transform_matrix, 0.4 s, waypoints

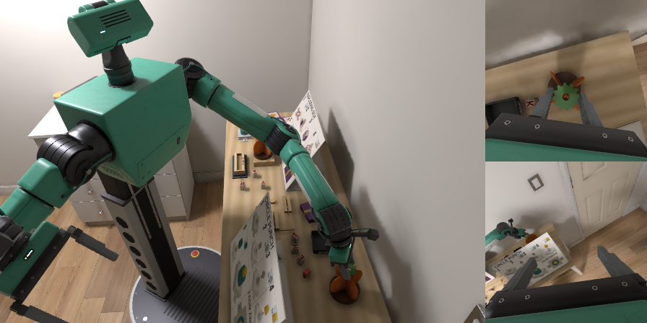R 423 -475 549, 71 24 -67, 18 -97 -15, 110. L 752 38 127, 30 3 -95, 8 -100 0, 46. Base. Camera 817 -586 1034, -42 65 -63, 87 49 -8
right matrix: 0.683 0.183 0.707 0.423 0.013 -0.971 0.239 -0.475 0.730 -0.155 -0.666 0.549; gripper: 0.110
left matrix: 0.952 0.076 0.296 0.752 0.072 -0.997 0.027 0.038 0.297 -0.004 -0.955 0.127; gripper: 0.046
base: 0.000 0.000 0.000

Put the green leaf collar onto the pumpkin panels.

right matrix: 0.683 0.183 0.707 0.423 0.013 -0.971 0.239 -0.475 0.731 -0.154 -0.665 0.549
left matrix: 0.952 0.078 0.296 0.752 0.073 -0.997 0.027 0.037 0.297 -0.004 -0.955 0.117; gripper: 0.038
